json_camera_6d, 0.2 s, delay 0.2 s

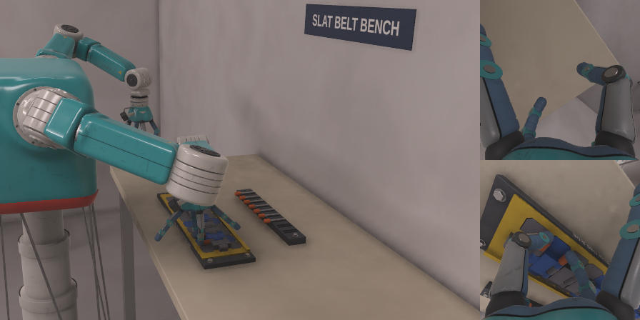R -99 184 1310, 4 97 24, -27 -22 94, 27, tips 0 -21 123, 96 0 108, 0 19 123, -97 0 108. L -332 -59 1835, -2 96 29, -93 9 -35, 62, tips 0 37 123, 97 0 108, 0 -38 123, -96 0 108. Base. Camera 586, 3 -96 -29
{"right": {"position": [-0.099, 0.184, 1.310], "rotation": [-0.962, 0.104, -0.252, -0.269, -0.219, 0.938], "gripper": 0.027, "thumb": [0.000, -0.021, 0.123], "index": [0.096, 0.000, 0.108], "middle": [0.000, 0.019, 0.123], "ring": [-0.097, 0.000, 0.108]}, "left": {"position": [-0.332, -0.059, 1.835], "rotation": [0.359, 0.278, -0.891, -0.933, 0.088, -0.349], "gripper": 0.062, "thumb": [0.000, 0.037, 0.123], "index": [0.097, 0.000, 0.108], "middle": [0.000, -0.038, 0.123], "ring": [-0.096, 0.000, 0.108]}, "base": [0.000, 0.000, 0.000]}

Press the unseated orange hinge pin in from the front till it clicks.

{"right": {"position": [-0.096, 0.183, 1.310], "rotation": [-0.966, 0.116, -0.230, -0.251, -0.221, 0.942], "gripper": 0.030, "thumb": [0.000, -0.020, 0.123], "index": [0.096, 0.000, 0.108], "middle": [0.000, 0.023, 0.123], "ring": [-0.097, 0.000, 0.108]}, "left": {"position": [-0.330, -0.058, 1.836], "rotation": [0.359, 0.278, -0.891, -0.933, 0.084, -0.350], "gripper": 0.062, "thumb": [0.000, 0.038, 0.123], "index": [0.097, 0.000, 0.109], "middle": [0.000, -0.038, 0.123], "ring": [-0.097, 0.000, 0.108]}, "base": [0.000, 0.000, 0.000]}
